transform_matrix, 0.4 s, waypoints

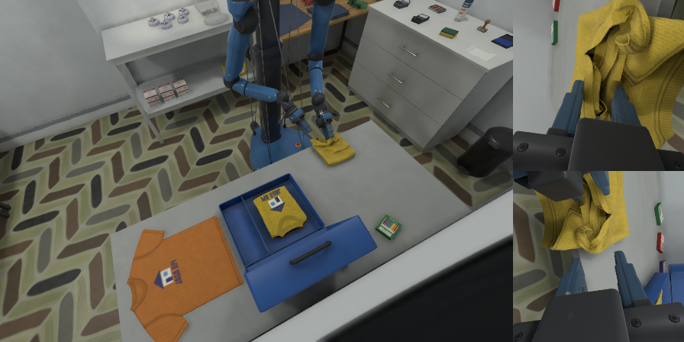R 411 -71 861, 81 22 -55, 57 -4 82, 40. L 483 32 818, 87 -25 -42, -42 5 -91, 37. Base. Camera 1086 -680 1823, -51 21 -83, 48 87 -8
right matrix: -0.154 0.573 0.805 0.411 0.975 -0.044 0.218 -0.071 0.160 0.819 -0.551 0.861; gripper: 0.040
left matrix: -0.247 -0.417 0.874 0.483 -0.967 0.052 -0.249 0.032 0.059 -0.907 -0.416 0.818; gripper: 0.037
base: 0.000 0.000 0.000

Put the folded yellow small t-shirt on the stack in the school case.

right matrix: -0.155 0.572 0.805 0.411 0.975 -0.043 0.218 -0.071 0.160 0.819 -0.551 0.861
left matrix: -0.249 -0.417 0.874 0.506 -0.967 0.053 -0.250 0.026 0.058 -0.907 -0.417 0.818
